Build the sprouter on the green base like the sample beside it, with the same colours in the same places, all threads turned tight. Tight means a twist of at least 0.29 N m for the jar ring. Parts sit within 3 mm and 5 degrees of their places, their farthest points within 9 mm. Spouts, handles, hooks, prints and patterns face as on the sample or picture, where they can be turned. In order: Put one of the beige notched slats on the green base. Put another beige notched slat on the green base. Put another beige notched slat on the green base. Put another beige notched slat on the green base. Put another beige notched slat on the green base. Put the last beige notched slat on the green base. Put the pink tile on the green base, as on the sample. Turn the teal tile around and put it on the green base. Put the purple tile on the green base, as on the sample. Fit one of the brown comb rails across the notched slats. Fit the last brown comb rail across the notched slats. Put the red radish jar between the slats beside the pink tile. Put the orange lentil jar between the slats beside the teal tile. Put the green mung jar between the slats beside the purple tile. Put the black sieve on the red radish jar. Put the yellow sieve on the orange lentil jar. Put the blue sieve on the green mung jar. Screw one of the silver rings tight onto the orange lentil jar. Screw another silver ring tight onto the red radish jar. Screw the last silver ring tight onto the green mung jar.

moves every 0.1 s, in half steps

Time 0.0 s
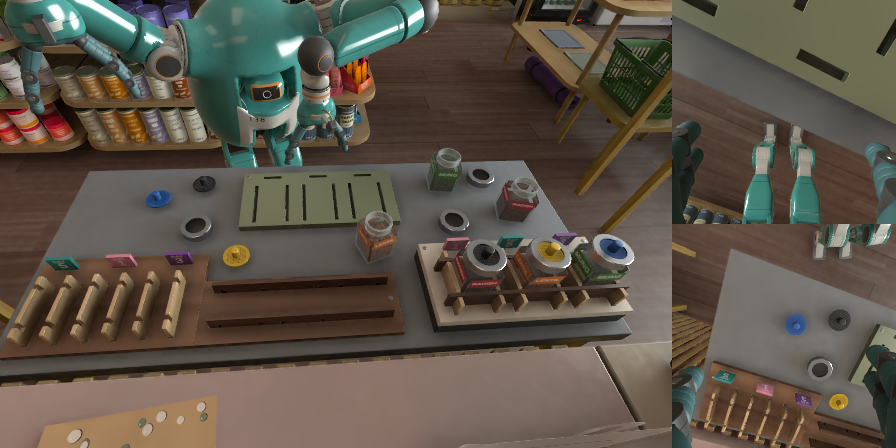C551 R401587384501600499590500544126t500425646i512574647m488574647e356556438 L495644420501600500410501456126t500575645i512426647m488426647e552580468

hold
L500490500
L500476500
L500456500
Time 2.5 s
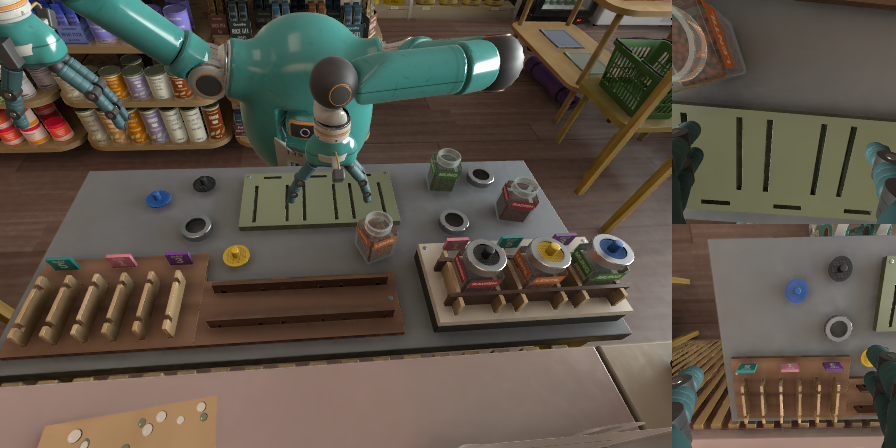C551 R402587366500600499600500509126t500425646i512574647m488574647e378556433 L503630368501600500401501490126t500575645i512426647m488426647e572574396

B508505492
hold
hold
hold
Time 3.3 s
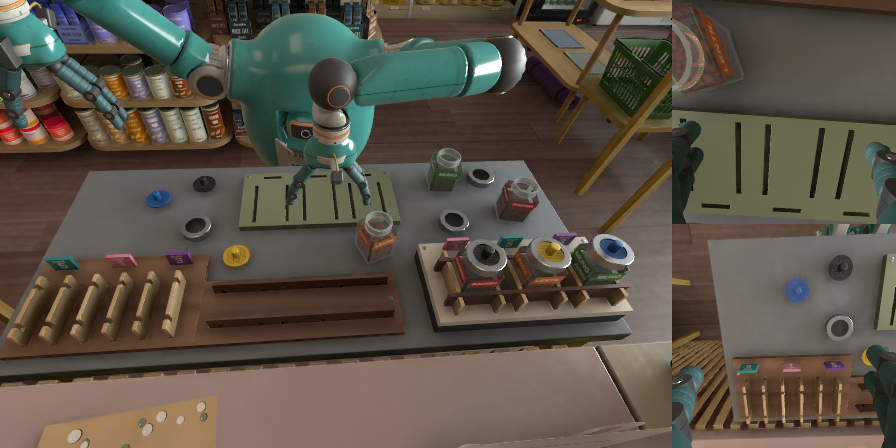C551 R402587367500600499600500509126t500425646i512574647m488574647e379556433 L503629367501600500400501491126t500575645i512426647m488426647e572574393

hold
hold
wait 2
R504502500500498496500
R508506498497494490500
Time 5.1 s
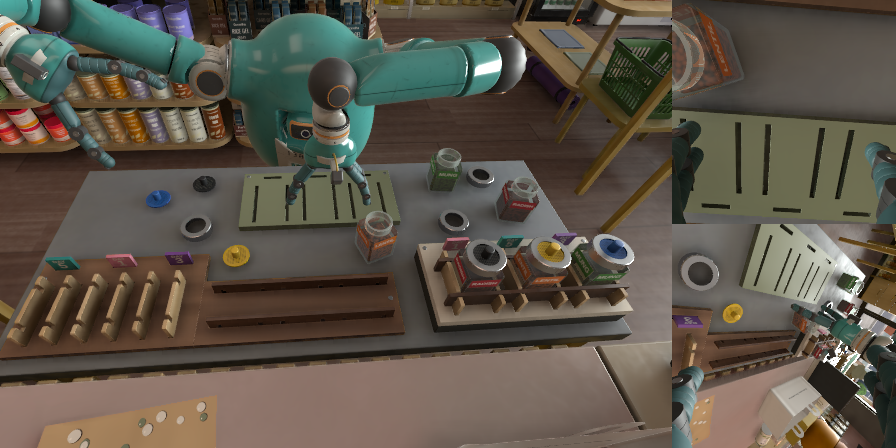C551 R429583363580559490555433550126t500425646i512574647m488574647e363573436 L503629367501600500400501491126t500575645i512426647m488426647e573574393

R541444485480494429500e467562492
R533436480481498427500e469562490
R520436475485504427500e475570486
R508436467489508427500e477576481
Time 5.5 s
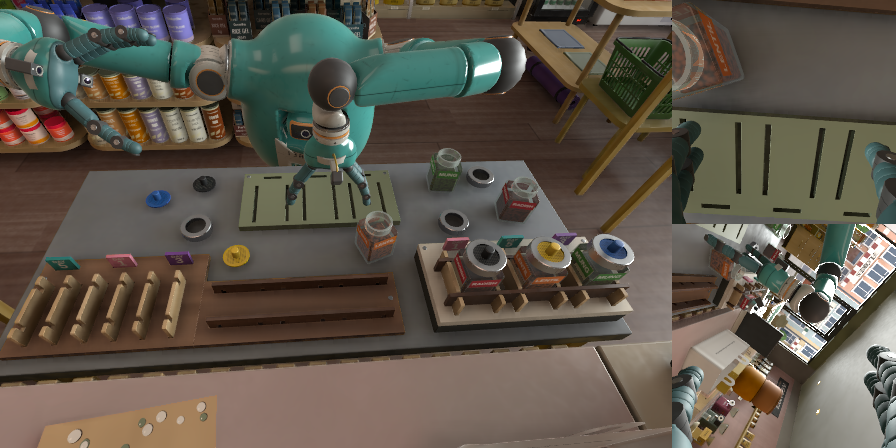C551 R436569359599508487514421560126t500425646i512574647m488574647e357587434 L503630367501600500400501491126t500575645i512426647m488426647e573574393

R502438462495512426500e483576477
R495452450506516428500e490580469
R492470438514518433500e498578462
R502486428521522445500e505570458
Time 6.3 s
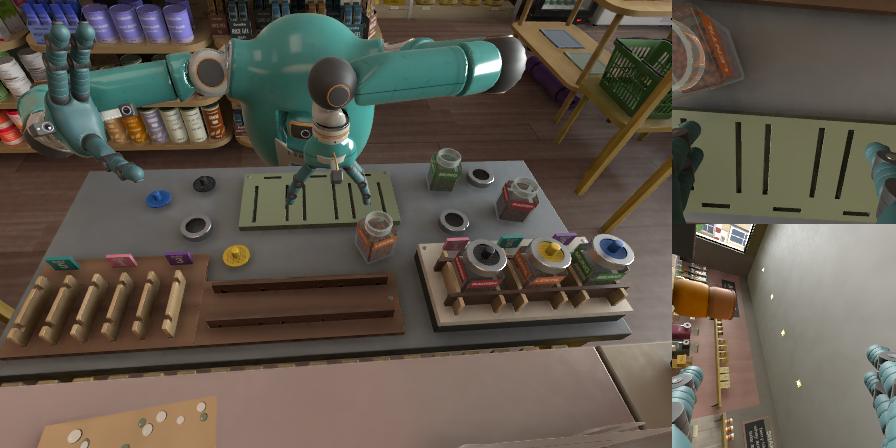C551 R443561332573453451476415547126t500425646i512574647m488574647e358612418 L503629367501600500400501491126t500575645i512426647m488426647e572574393

R567558454520528535500
R568562466519524543500
R565570476517520549500e518480469
R555576483515518555500e520480469
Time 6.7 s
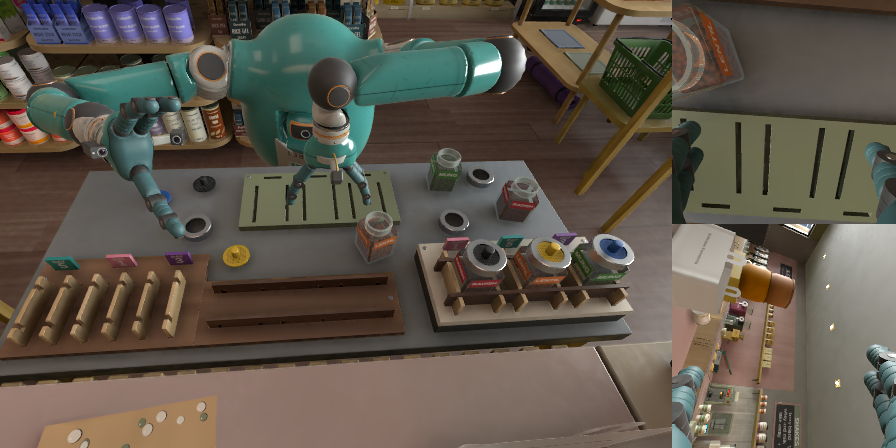C551 R458576324573483434511408537126t500425646i512574647m488574647e362609410 L503629367501600500400501491126t500575645i512426647m488426647e572574393

R545580485516514559500e522472469
R527576482514514563500e522466471
R511574481514510567500e526460470
R497566484514506569500e526460472
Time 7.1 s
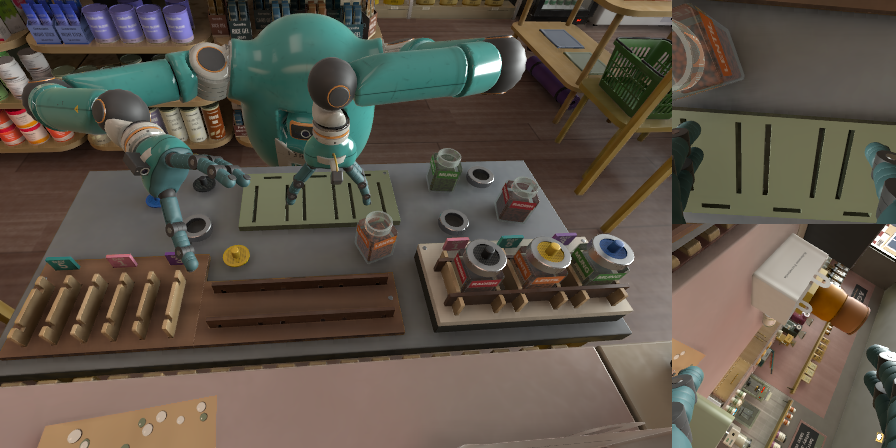C551 R465594320565523427556421525126t500425646i512574647m488574647e368603403 L503629367501600500400501491126t500575645i512426647m488426647e572574393

R488562493514502569500e526462474
R482556503516496569500e527462476
R475548514518492567500e527456480
R471538524518488567500e525454484
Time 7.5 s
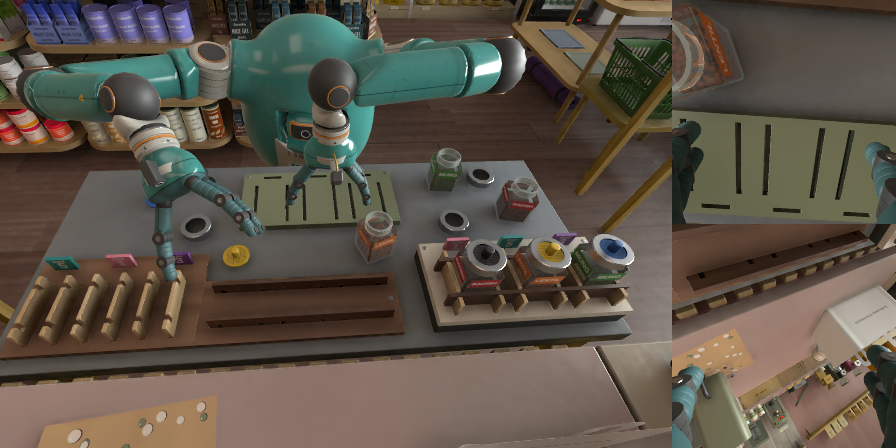C551 R460607321544560433588458521126t500425646i512574647m488574647e373594398 L503629367501600500400501491126t500575645i512426647m488426647e572574393

R466530530520484565500e527456488 Le500496502
R462522536522482561500e527454490
R458516539524482557500e526458492
R458502541525484549500e524456497
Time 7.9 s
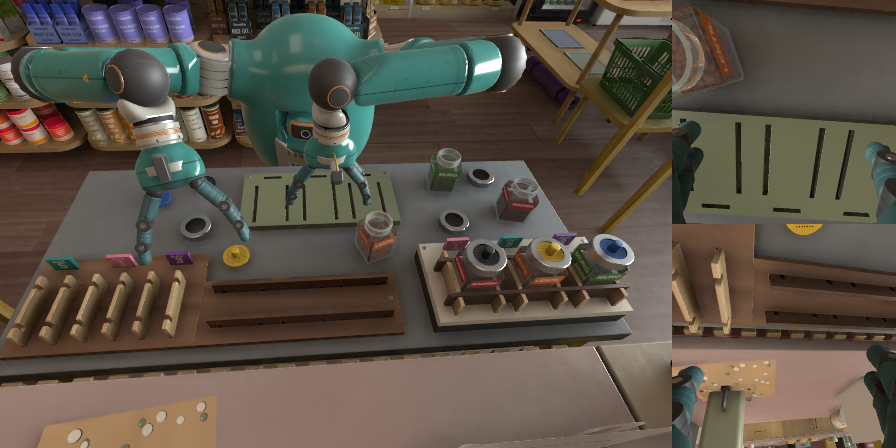C551 R451613329518584448595498530126t500425646i512574647m488574647e379584396 L503629367501600500400501491126t500575645i512426647m488426647e572573394

R458504539531488540500e522460499
R458502533536498530500e524464497
R463502524537508516500e526468494
R471500514532518504500e520476497
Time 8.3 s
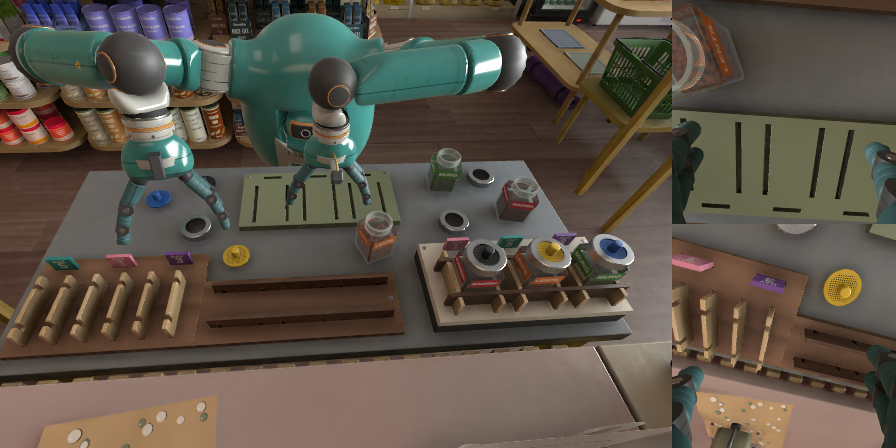C551 R442613337499596472593511534126t500425646i512574647m488574647e383576396 L503629367501600500400501491126t500575645i512426647m488426647e572573394

R476500505526522498500e518482495
R482498503522522497500e516482497
R486498503520520497500e514486497
R488498501516518495500e510492497
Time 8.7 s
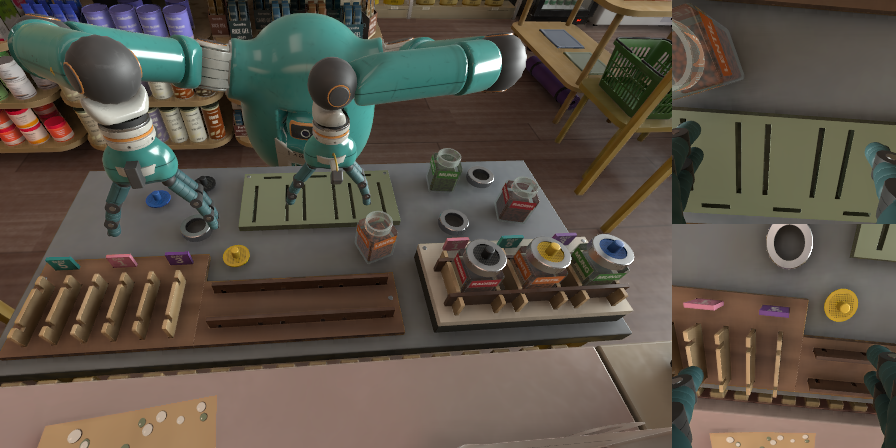C551 R437613338497599490598505520126t500425646i512574647m488574647e387573395 L503629367501600500400501491126t500575645i512426647m488426647e572573394

R490496501512516495500e506494500
R492496500510514497500e508492500
R494494500508510498500e508490500
R496496500506508498500
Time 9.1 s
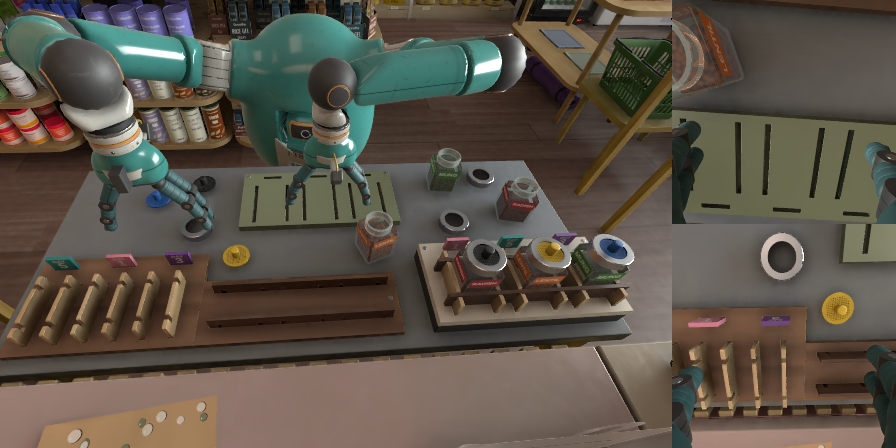C551 R435612339500600498600501510126t500425646i512574647m488574647e388571395 L503629367501600500400501491126t500575645i512426647m488426647e572573394

hold
R498502500502502500500
hold
hold
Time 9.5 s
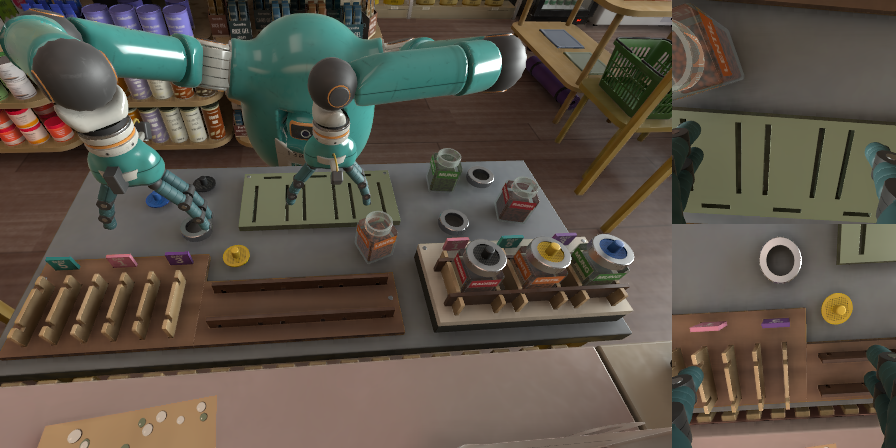C551 R435612339500600500600500507126t500425646i512574647m488574647e389571395 L503629367501600500400501491126t500575645i512426647m488426647e572573394

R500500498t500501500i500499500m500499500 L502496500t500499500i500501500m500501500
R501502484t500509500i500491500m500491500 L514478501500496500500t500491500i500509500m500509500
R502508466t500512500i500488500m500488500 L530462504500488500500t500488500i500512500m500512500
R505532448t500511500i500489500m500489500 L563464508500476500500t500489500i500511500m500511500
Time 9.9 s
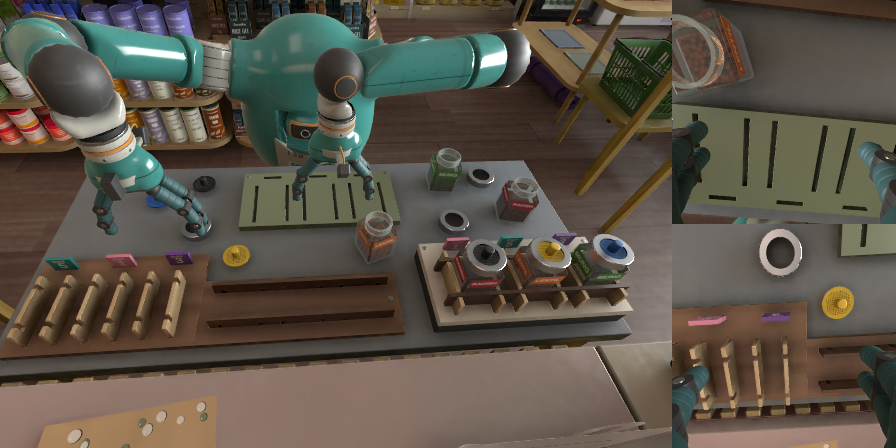C551 R435613335500600500600500507116t500433646i512566647m488566647e391572393 L506625368501600500401501487117t500568646i512434647m488434647e575571396

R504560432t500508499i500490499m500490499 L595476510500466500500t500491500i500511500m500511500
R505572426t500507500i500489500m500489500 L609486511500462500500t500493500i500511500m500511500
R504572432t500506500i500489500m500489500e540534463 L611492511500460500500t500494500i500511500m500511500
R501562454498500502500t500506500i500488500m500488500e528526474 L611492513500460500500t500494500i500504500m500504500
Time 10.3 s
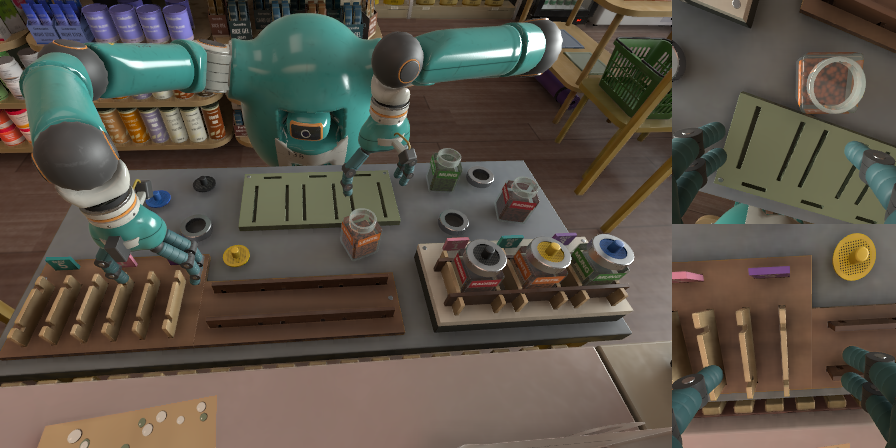C551 R437627320501600501600499508094t500442646i512553647m488553647e400579384 L528621370501600500408500460094t500558646i512447647m488447647e593571406

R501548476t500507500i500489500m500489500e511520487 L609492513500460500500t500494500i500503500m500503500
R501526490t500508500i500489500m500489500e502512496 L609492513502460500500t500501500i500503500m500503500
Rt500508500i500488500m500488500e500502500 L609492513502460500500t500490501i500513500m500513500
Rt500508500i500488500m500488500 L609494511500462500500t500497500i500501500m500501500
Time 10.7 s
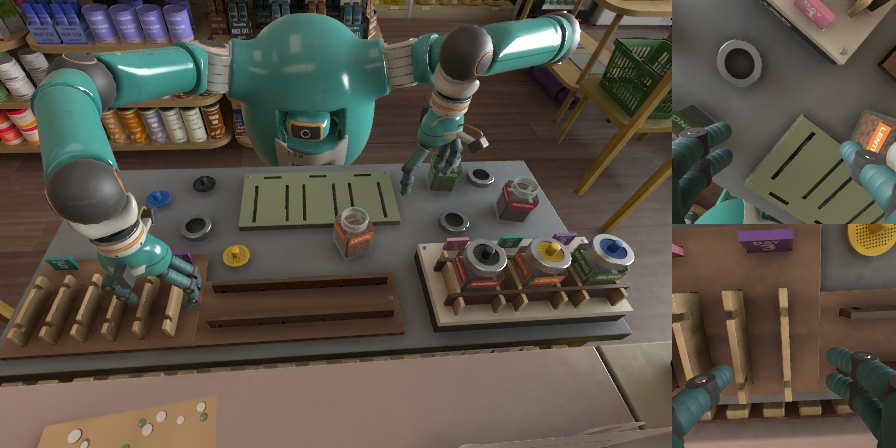C551 R437634317500600500600500508072t500451646i512540647m488540647e402582382 L552619373500600500425500434084t500554646i512452647m488452647e609574421

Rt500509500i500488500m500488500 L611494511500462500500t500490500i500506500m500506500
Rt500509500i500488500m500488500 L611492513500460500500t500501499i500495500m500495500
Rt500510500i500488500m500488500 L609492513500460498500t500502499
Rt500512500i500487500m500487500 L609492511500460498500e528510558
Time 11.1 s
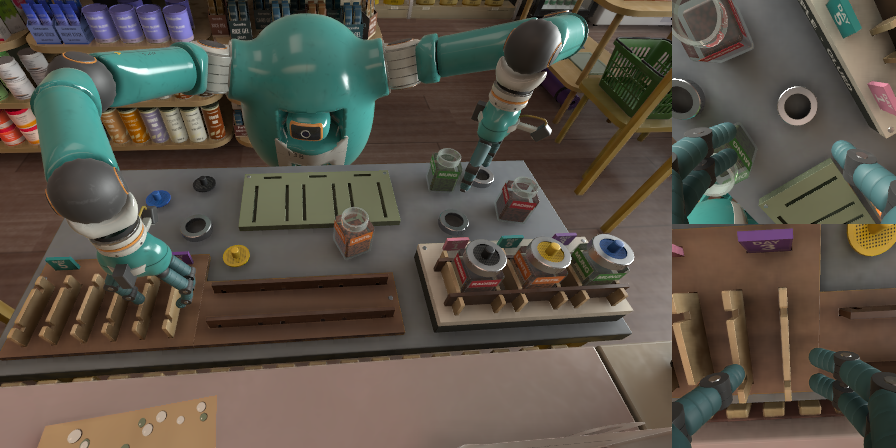C551 R437633317500600500600500508048t500461646i512526647m488526647e401581382 L577618376500600500448500415079t500549646i512453647m488453647e618578436

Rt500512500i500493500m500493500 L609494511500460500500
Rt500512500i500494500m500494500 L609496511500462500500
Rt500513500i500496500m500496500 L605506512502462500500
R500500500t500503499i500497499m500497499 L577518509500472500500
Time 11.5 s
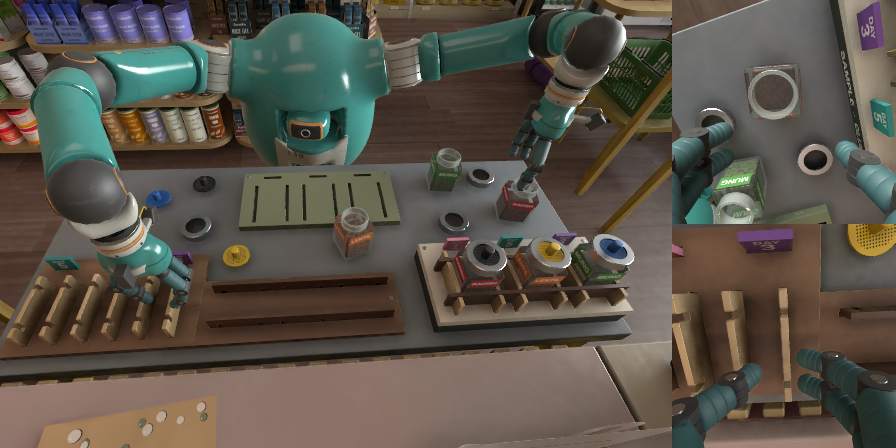C551 R437633317500600500600500507025t500475646i512518647m488518647e402581382 L600617379499600500476500403082t500550645i512451647m488451647e623581447

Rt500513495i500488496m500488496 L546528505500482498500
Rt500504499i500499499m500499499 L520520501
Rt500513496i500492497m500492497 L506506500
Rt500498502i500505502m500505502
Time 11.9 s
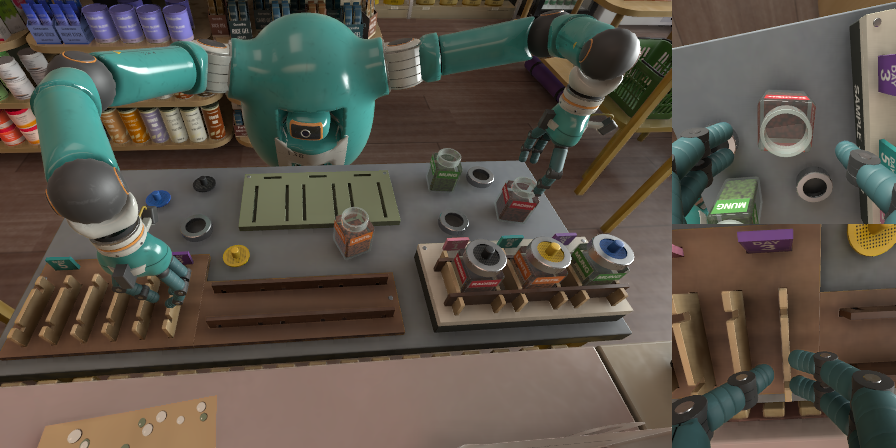C551 R437633317500600500600500508010t500484643i512512645m488512645e401581382 L607621379500600500484500401082t500550645i512451647m488451647e624583450

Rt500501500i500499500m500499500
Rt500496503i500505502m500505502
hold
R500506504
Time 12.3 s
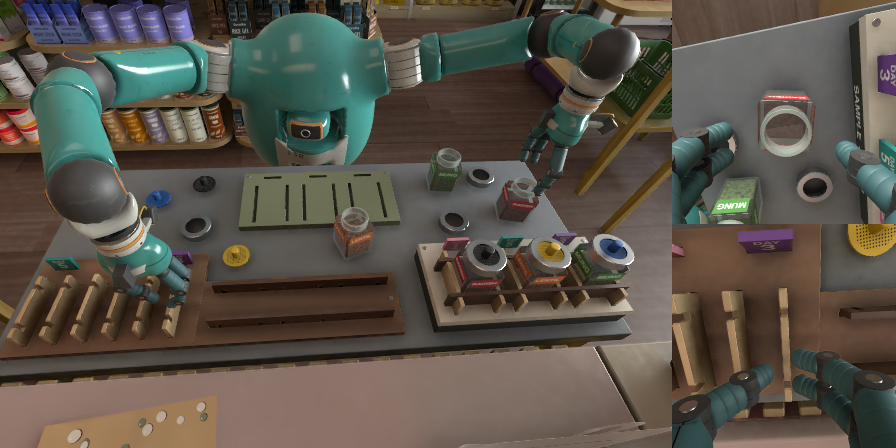C551 R437634317500600500600500507014t500483645i512514646m488514646e401581382 L607621379500600500483500401082t500550645i512451647m488451647e624583450

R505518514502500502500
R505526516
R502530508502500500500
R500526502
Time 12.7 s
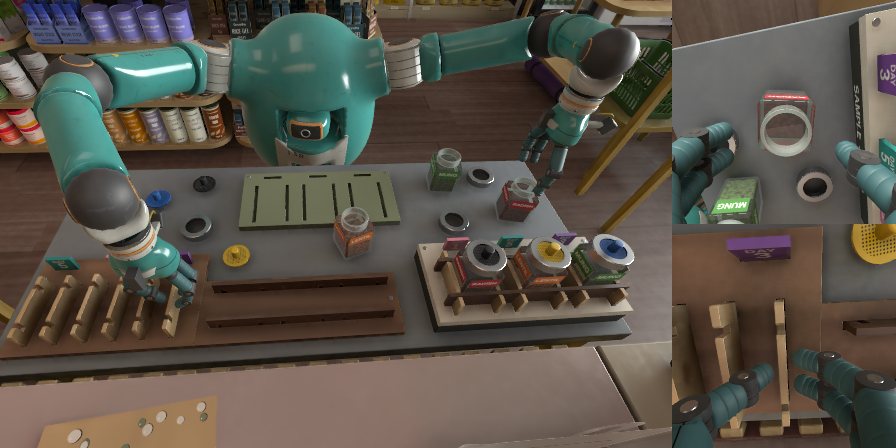C551 R437639319499600501600501507015t500483646i512515646m488515646e400583383 L607621379500600500483500401082t500550645i512451647m488451647e624583450

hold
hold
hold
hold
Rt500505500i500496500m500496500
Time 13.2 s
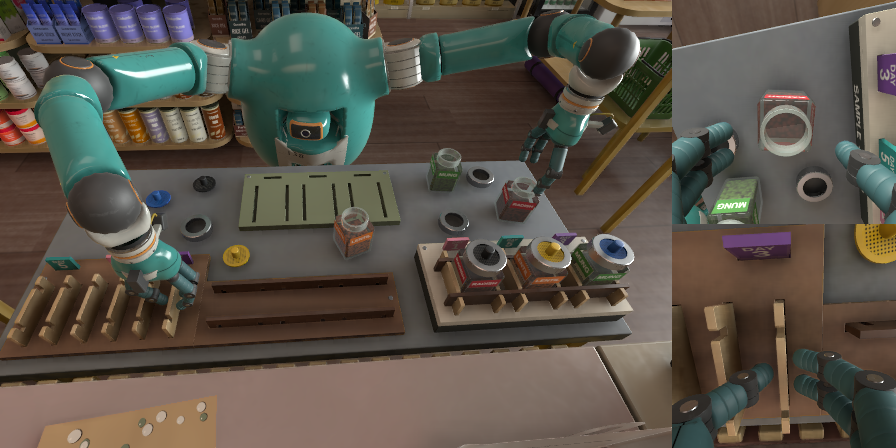C551 R437640319499600501600501507015t500483646i512515646m488515646e399584382 L607621379500600500483500401082t500550645i512451647m488451647e624583450

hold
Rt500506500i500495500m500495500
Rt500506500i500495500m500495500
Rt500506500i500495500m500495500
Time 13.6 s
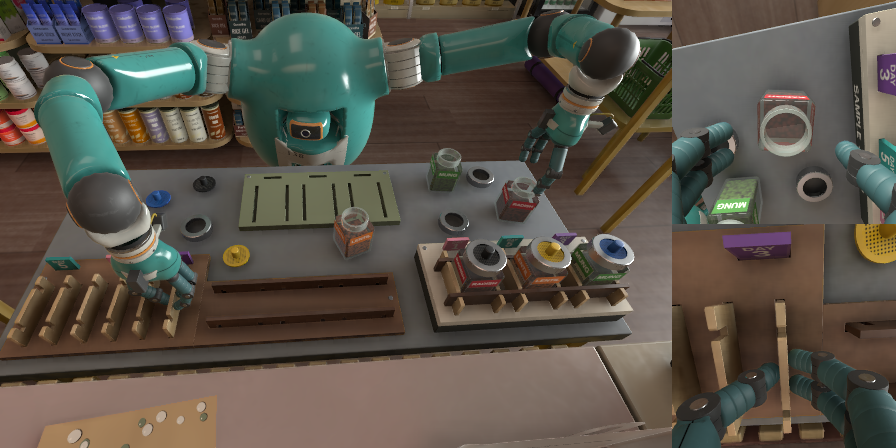C551 R437640319499600501600501507004t500489646i512510647m488510647e399584382 L607621379500600500483500401082t500550645i512451647m488451647e624583450

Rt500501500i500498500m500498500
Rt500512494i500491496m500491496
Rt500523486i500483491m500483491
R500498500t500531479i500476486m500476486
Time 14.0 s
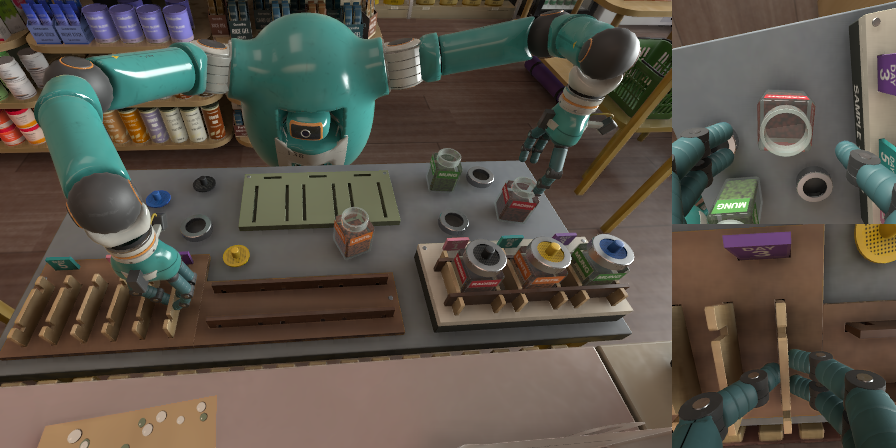C551 R437640319499600501600501507001t500491645i512509646m488509646e399584382 L607621379500600500483500401082t500550645i512451647m488451647e624583450

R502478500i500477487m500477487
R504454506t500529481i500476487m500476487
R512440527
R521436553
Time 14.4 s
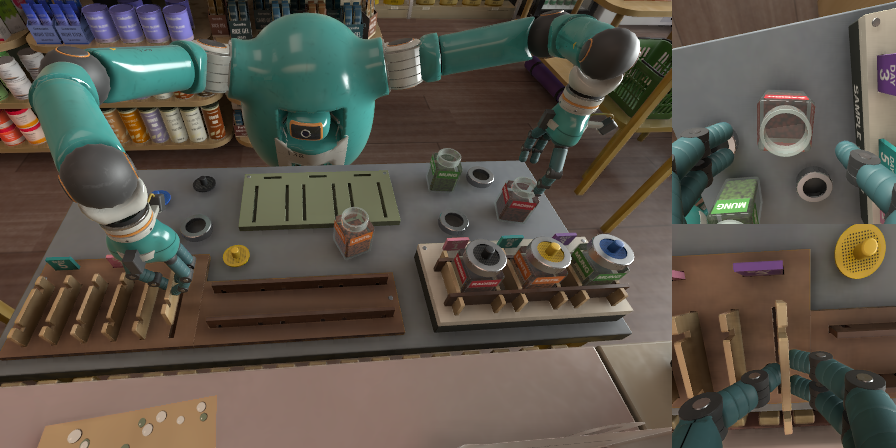C551 R439630323499600501600501508000t500492645i512509646m488509646e399580384 L607621379500600500483500401082t500550645i512451647m488451647e624583450

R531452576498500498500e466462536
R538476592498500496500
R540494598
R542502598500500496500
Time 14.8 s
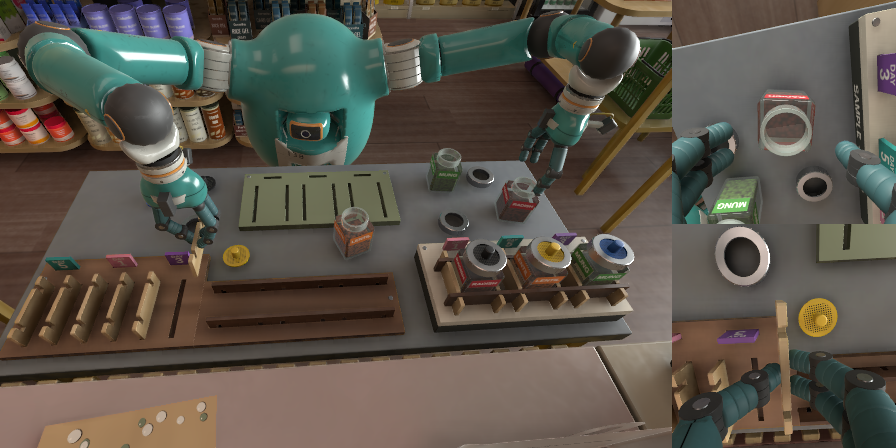C551 R447625343500600499600500508000t500492645i512509646m488509646e391574391 L607621379500600500483500401082t500550645i512451647m488451647e624583450

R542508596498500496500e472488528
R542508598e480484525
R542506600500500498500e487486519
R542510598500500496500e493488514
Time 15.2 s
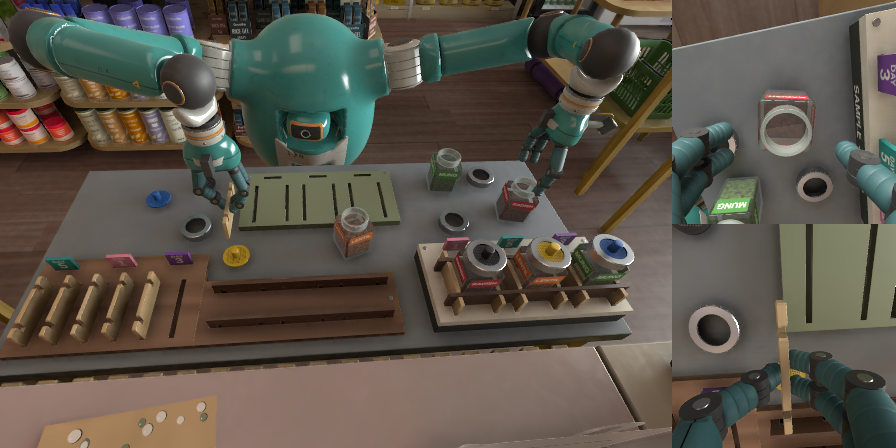C551 R455627365502600496600499507000t500492645i512509646m488509646e386571397 L607621379500600500483500401082t500550645i512451647m488451647e624583450

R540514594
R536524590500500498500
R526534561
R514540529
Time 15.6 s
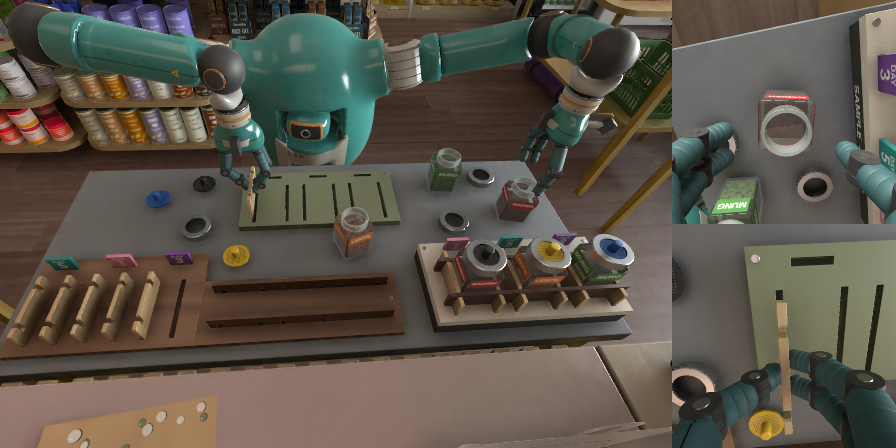C551 R462633381503600495600498507000t500492645i512509646m488509646e386570398 L607621379500600500483500401082t500550645i512451647m488451647e624583450

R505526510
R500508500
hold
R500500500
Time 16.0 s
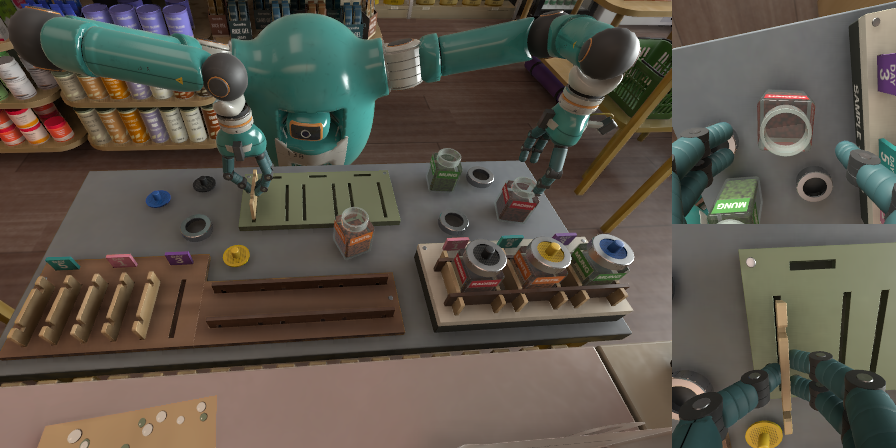C551 R462635381503600496600497507000t500492645i512509646m488509646e387571397 L607621379500600500483500401082t500550645i512451647m488451647e624583450

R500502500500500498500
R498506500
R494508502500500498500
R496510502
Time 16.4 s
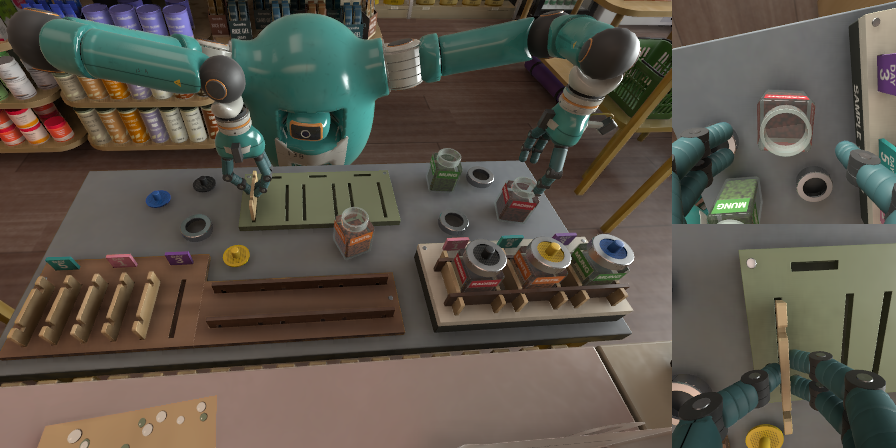C551 R461637381504600496600496507000t500492645i512509646m488509646e385572397 L607621379500600500483500401082t500550645i512451647m488451647e624583450

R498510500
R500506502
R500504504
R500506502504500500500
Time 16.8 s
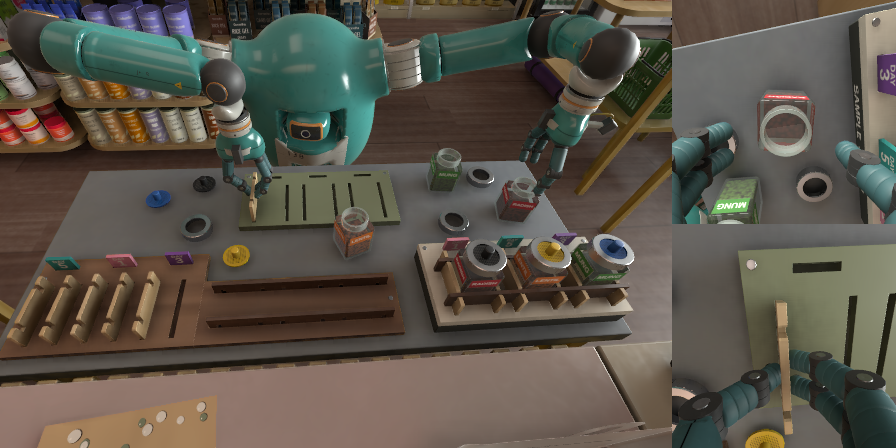C551 R461638382504600496600496507000t500492645i512509646m488509646e385572397 L607621379500600500483500401082t500550645i512451647m488451647e624583450

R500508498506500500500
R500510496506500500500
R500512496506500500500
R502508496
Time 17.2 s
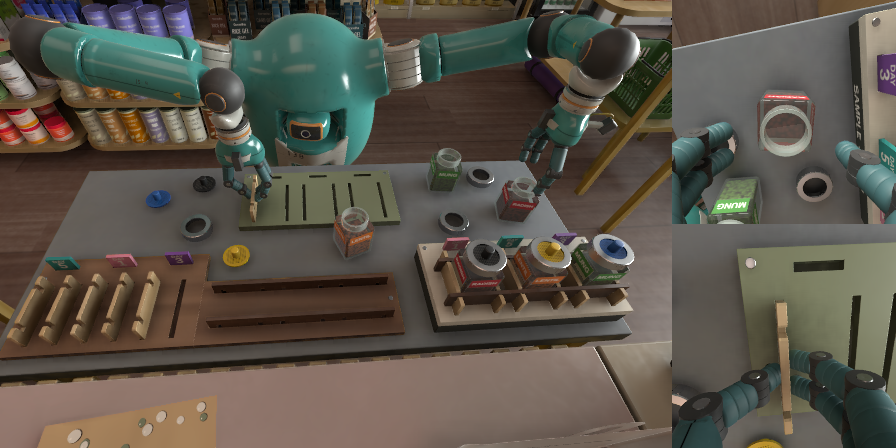C551 R461640381505600500600495507000t500492645i512509646m488509646e385574396 L607621379500600500483500401082t500550645i512451647m488451647e624583450

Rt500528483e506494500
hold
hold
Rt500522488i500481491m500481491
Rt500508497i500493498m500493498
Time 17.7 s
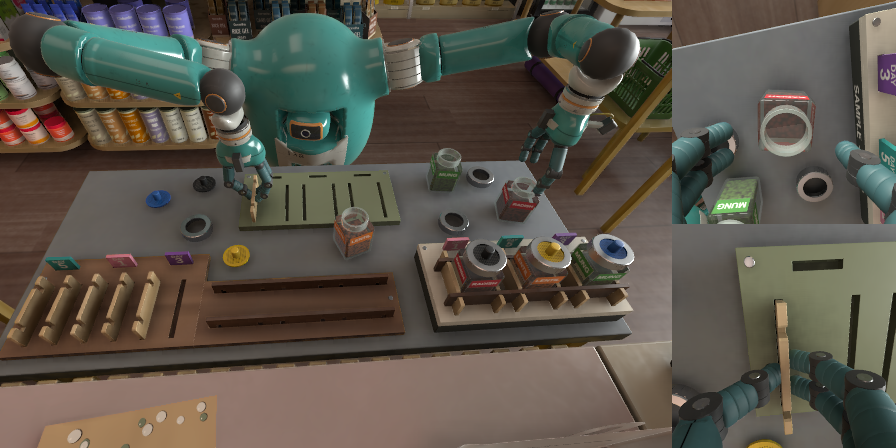C551 R461640381505600501600495507000t500491645i512509646m488509646e386573396 L607621379500600500483500401082t500550645i512451647m488451647e624583450

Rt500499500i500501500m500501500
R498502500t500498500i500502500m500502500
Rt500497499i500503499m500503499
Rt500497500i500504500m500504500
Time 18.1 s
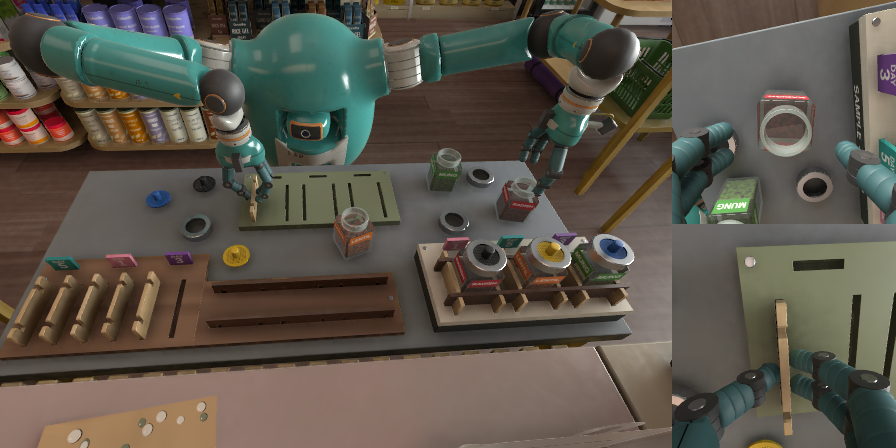C551 R461641381505600501600495507006t500488645i512512646m488512646e386573396 L607621379500600500483500401082t500550645i512451647m488451647e624583450

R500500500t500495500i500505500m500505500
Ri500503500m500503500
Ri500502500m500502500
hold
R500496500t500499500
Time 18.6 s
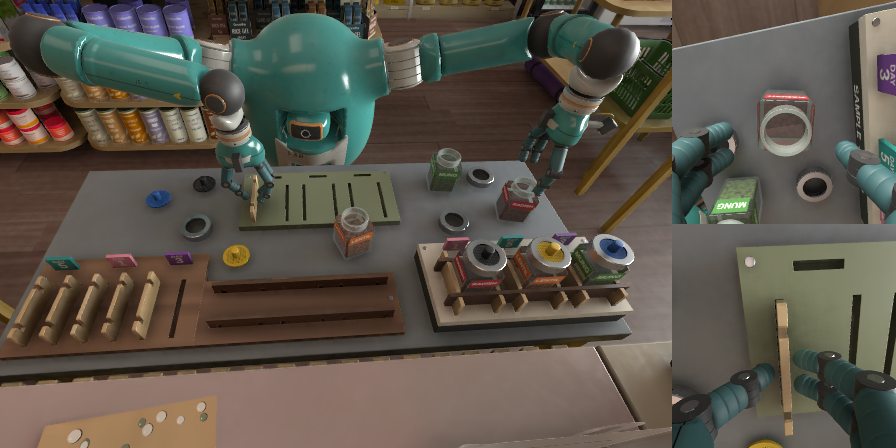C551 R461640381505600501600495507014t500484645i512515646m488515646e386573396 L607621379500600500483500401082t500550645i512451647m488451647e624583450

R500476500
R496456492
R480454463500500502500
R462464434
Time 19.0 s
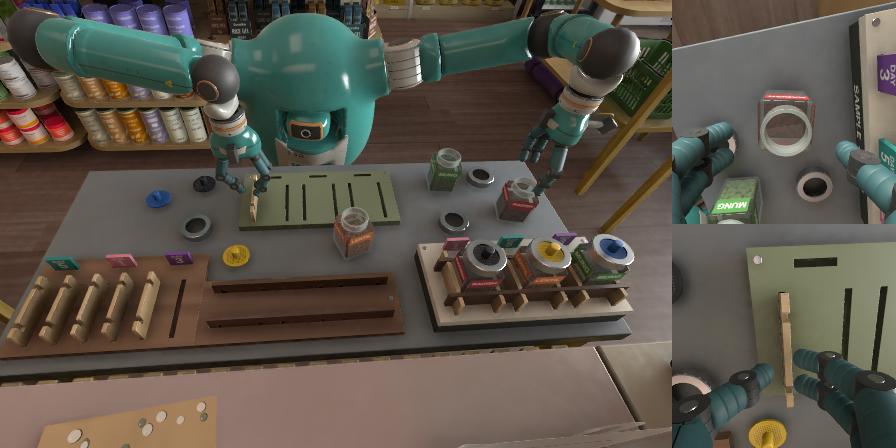C551 R459633378504600500600496507015t500483645i512515646m488515646e385572398 L607621379500600500483500401082t500550645i512451647m488451647e624583450

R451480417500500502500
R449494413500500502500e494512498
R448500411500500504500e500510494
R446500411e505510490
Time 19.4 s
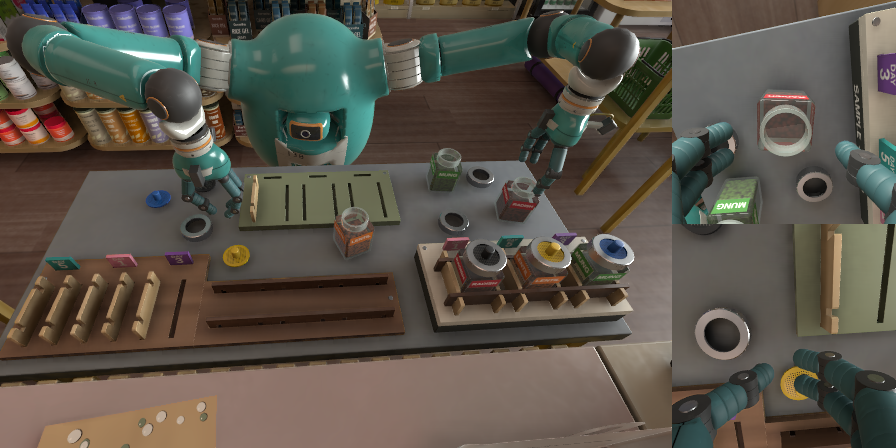C551 R449630359503600502600497507015t500483645i512515646m488515646e383574397 L607621379500600500483500401082t500550645i512451647m488451647e624583450

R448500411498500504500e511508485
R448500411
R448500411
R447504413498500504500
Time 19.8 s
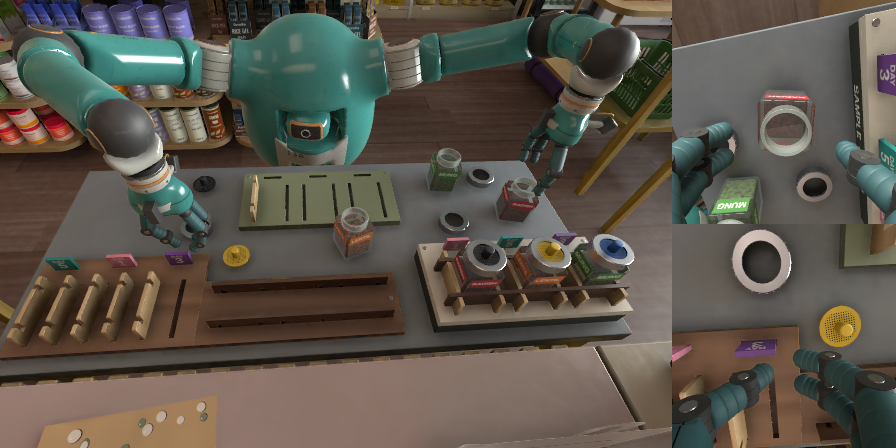C551 R438630339502600502600498507015t500483645i512515646m488515646e386577393 L607621379500600500483500401082t500550645i512451647m488451647e624583450

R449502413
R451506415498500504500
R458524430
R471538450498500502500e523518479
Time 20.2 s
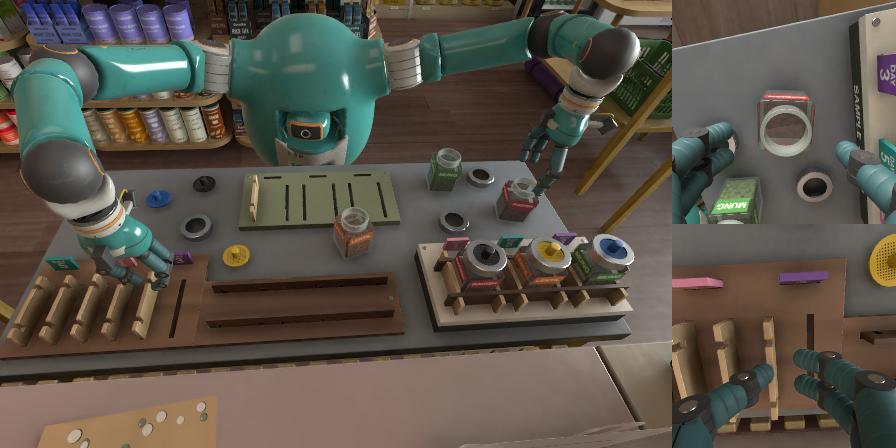C551 R428632322500600502600500507015t500483645i512515646m488515646e393581386 L607621379500600500483500401082t500550645i512451647m488451647e624583450

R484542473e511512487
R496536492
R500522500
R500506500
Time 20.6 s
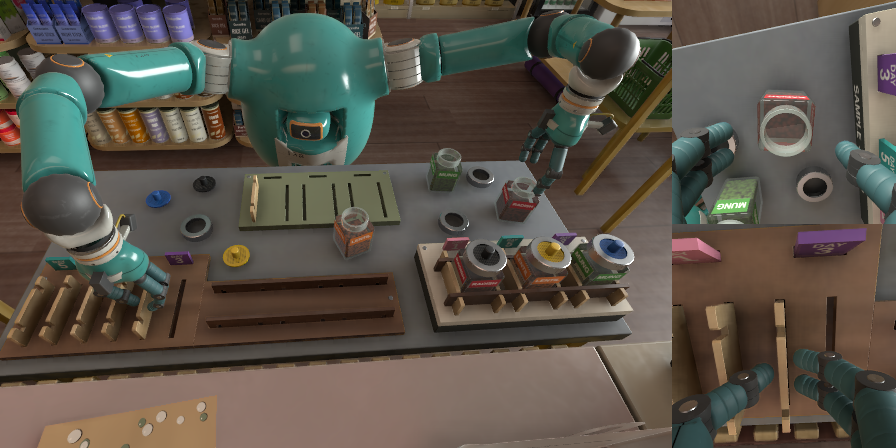C551 R426640318499600502600500507015t500483645i512515646m488515646e394584385 L607621379500600500483500401082t500550645i512451647m488451647e624583450

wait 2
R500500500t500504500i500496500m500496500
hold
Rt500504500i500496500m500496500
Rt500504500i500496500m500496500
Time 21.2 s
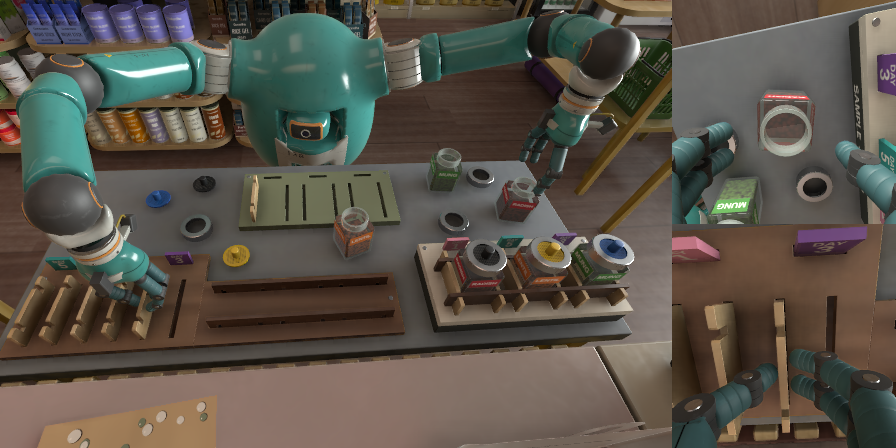C551 R426640318499600501600500507008t500487645i512512646m488512646e394584385 L607621379500600500483500401082t500550645i512451647m488451647e624583450

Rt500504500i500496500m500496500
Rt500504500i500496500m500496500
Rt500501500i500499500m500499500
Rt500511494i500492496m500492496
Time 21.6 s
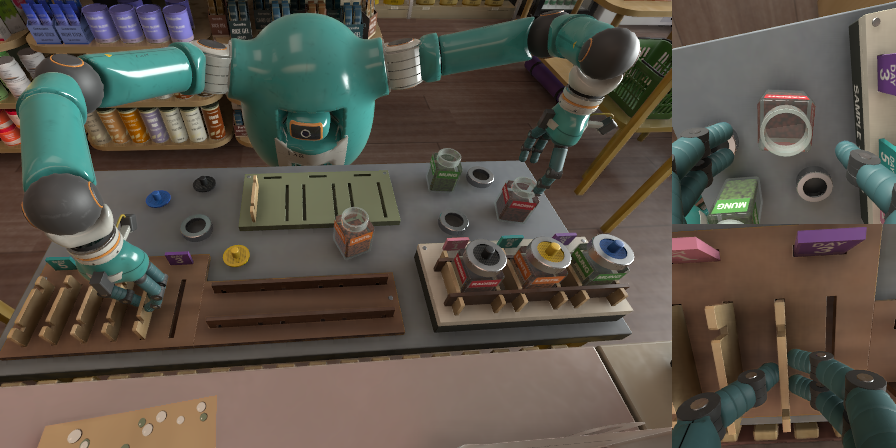C551 R426640318499600501600500507004t500489646i512510647m488510647e394584385 L607621379500600500483500401082t500550645i512451647m488451647e624583450

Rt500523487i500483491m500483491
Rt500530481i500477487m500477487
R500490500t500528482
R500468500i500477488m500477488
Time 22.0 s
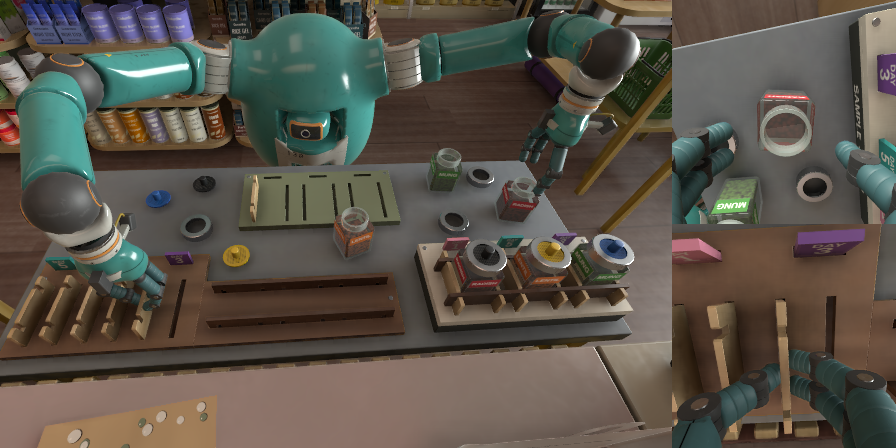C551 R426638318499600502600501507000t500492644i512509646m488509646e394584385 L607621379500600500483500401082t500550645i512451647m488451647e624583450

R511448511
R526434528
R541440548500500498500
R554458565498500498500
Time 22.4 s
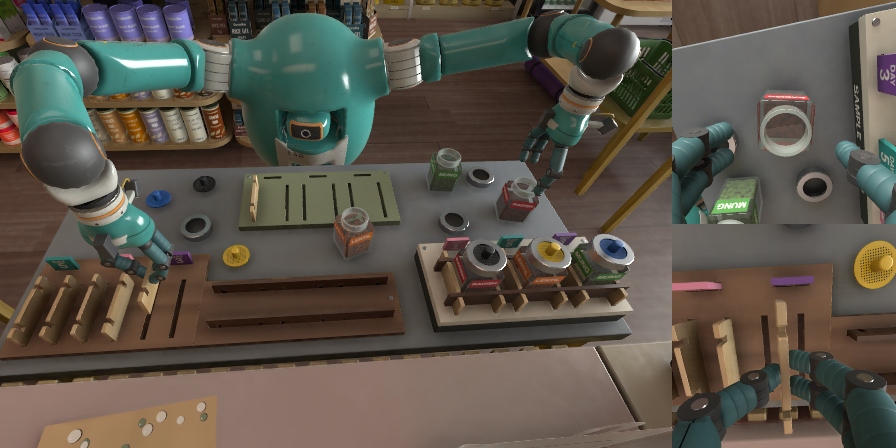C551 R432626326500600501600500507000t500492644i512509646m488509646e394578388 L607621379500600500483500401082t500550645i512451647m488451647e624583450

R563478574498500498500e480472527
R567490576
R567498576500500498500
R567500578500500496500
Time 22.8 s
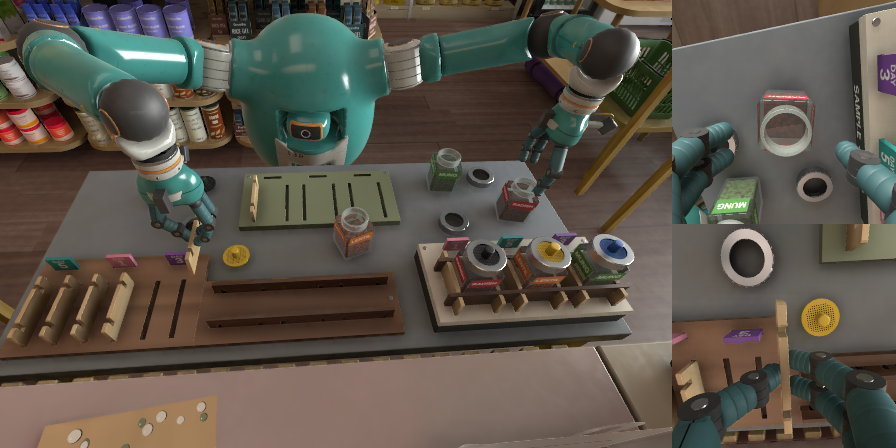C551 R446624343500600499600500507000t500492644i512509646m488509646e390574392 L607621379500600500483500401082t500550645i512451647m488451647e624583450

R567502578500500496500
R565502578e506480508
R567502578500500498500
R567500578500500496500
